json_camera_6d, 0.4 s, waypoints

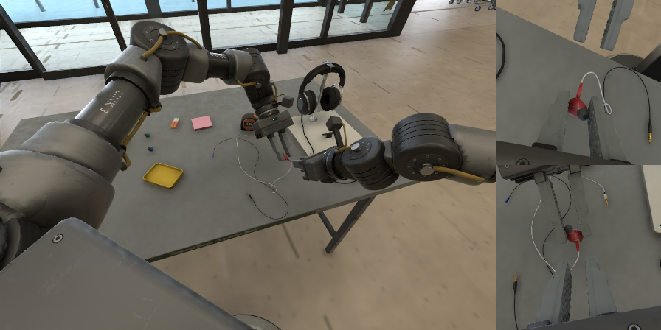R 143 -8 575, -36 -3 93, 87 -36 33, 16. L 110 -31 635, 38 92 6, -85 38 -36, 20. Base. Camera 1363, 0 -68 -73
{"right": {"position": [0.143, -0.008, 0.575], "rotation": [-0.324, -0.933, -0.154, 0.874, -0.358, 0.329], "gripper": 0.016}, "left": {"position": [0.110, -0.031, 0.635], "rotation": [0.359, -0.085, -0.929, -0.852, 0.376, -0.364], "gripper": 0.020}, "base": [0.000, 0.000, 0.000]}

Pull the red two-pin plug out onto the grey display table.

{"right": {"position": [0.125, -0.011, 0.616], "rotation": [-0.310, -0.940, -0.140, 0.884, -0.339, 0.322], "gripper": 0.016}, "left": {"position": [0.109, -0.032, 0.632], "rotation": [0.363, -0.100, -0.926, -0.847, 0.380, -0.373], "gripper": 0.010}, "base": [0.000, 0.000, 0.000]}
